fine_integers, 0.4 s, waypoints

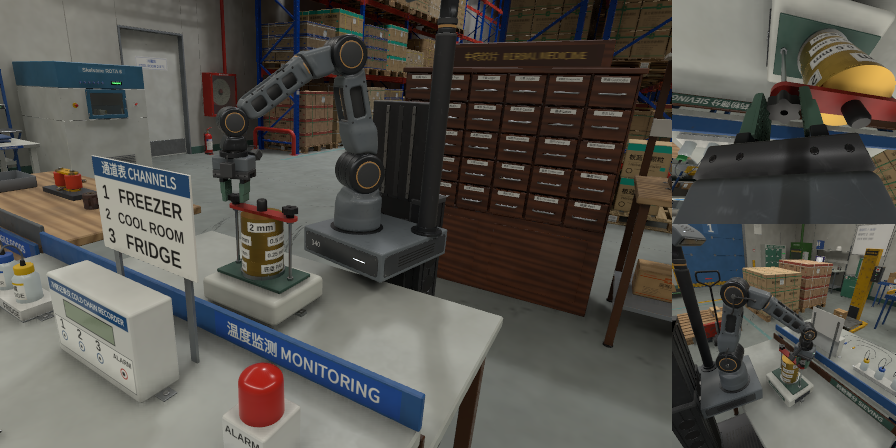R 392 -126 271, 0 0 -100, -54 84 0, 37. Base. Camera 956 799 546, -68 -67 -31, -71 70 3
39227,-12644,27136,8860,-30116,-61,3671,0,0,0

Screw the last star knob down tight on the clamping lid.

39339,-12686,27127,-5056,-31012,73,0,5,0,-1
